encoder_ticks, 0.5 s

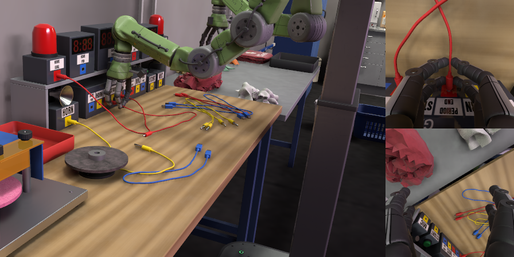R joints 29 -16 92 42 109 161 -70, 441 -400 189, 0 0 -100, -87 50 0, 126, tips 18 -74 147, 18 74 147, -18 74 147, -18 -74 147. L joints -5 23 13 71 134 128 50, 596 153 38, 8 0 -100, -1 100 0, 1, tips 19 8 148, 18 -9 148, -18 -13 147, -18 13 147. Torso joints 757. Base. Camera -148 1423 461, 32 -89 -32, -93 -37 9
2380,1861,3092,2523,3285,3875,1248,126,18,-74,147,18,74,147,-18,74,147,-18,-74,147,1991,2307,2201,2855,3572,3507,2614,1,19,8,148,18,-9,148,-18,-13,147,-18,13,147,757,0,0,2048

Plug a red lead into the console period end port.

2380,1864,3090,2522,3285,3875,1249,126,18,-74,147,18,74,147,-18,74,147,-18,-74,147,1992,2335,2190,2830,3582,3489,2625,0,18,-25,127,18,35,115,-18,29,119,-18,-30,118,757,0,0,2048
